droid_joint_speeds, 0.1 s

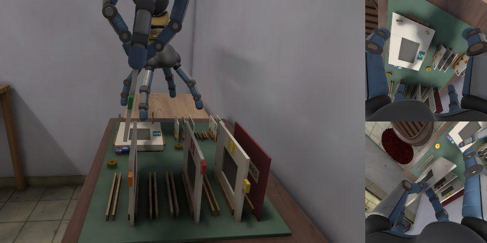R joints 45 102 -96 110 107 -85 63, 600 -172 1178, -15 0 -99, 99 0 -15, 0, tips 0 -10 177, 121 0 176, 0 9 178, -116 0 177. L joints 39 86 -106 108 76 -74 -41, 651 121 1001, 9 -2 -100, 40 92 2, 195, tips 0 118 175, 117 0 174, 0 -117 175, -117 0 175. Torso joints 454. Base. Camera 613 -627 1217, 13 93 -34, 99 -12 5

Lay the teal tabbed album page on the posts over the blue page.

[-0.47, -0.14, -0.11, -1.11, 0.35, -0.53, -0.59, 1.00, 0.000, 0.000, 0.000, 0.000, 0.000, 0.000, 0.000, 0.000, 0.000, 0.000, 0.000, 0.000, -0.04, -0.03, 0.12, -0.19, -0.17, -0.02, 0.70, 0.00, 0.000, 0.000, 0.000, 0.000, 0.000, 0.000, 0.000, 0.000, 0.000, 0.000, 0.000, 0.000, 0.010, 0.000, 0.000, 0.00]
